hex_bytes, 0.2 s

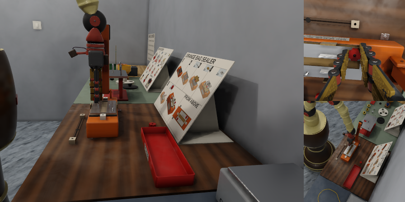R -207 224 797, 0 100 0, -29 0 96, 23. Base. Camera 312, 1 28 96, 100 -5 0

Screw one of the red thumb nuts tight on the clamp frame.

8008008008027EBD38DCE800800800
